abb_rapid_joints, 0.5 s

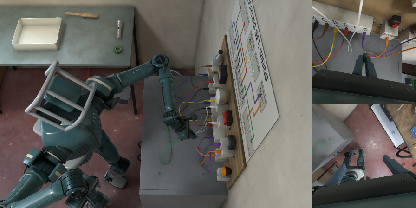R joints 160 49 -118 100 -42 111 -131, 322 -252 1339, 0 0 -100, 0 -100 0, 110. L joints 99 58 -102 115 58 -81 87, 516 294 1052, 51 24 -83, 44 -90 1, 10. Torso joints 452. Base. Camera 671 -365 2421, -26 46 -85, 88 47 -1
T_ROB_R: MoveAbsJ [160.2,49.0,-117.6,100.4,-42.3,110.6,-130.8], vmax, fine, tool0;
T_ROB_R: g_MoveTo 110.0;
T_ROB_L: MoveAbsJ [99.2,58.0,-101.6,115.3,58.3,-81.1,87.3], vmax, fine, tool0;
T_ROB_L: g_MoveTo 10.4;
Set_torso [451.9];
Set_base [0.0,0.0,0.0];

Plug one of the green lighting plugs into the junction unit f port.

T_ROB_R: MoveAbsJ [160.2,49.0,-117.6,100.4,-42.2,110.7,-130.8], vmax, fine, tool0;
T_ROB_L: MoveAbsJ [96.4,58.4,-103.0,103.9,57.0,-72.1,79.4], vmax, fine, tool0;
T_ROB_L: g_MoveTo 0.4;
